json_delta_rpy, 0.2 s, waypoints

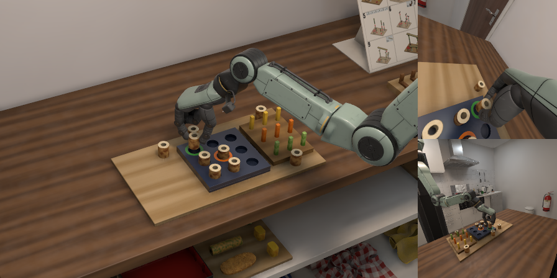R 638 293 77, 0 0 -100, 78 63 0, 12, tips 19 33 149, 21 76 150, 8 53 81, -13 50 71. Camera -551 975 1174, 66 -41 -63, -50 -87 3

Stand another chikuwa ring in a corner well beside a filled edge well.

{"arm": {"position": {"x": 0.2, "y": -1.6, "z": -5.4}, "rotation": {"roll": -0.2, "pitch": 0.1, "yaw": -0.2}, "grip": 0.00, "thumb": {"thumb_x": 0.2, "thumb_y": 4.0, "thumb_z": -0.9}, "index": {"index_x": 0.6, "index_y": -3.8, "index_z": -1.4}, "middle": {"middle_x": -0.1, "middle_y": 0.0, "middle_z": -0.2}, "ring": {"ring_x": 0.0, "ring_y": 0.0, "ring_z": -0.1}}}
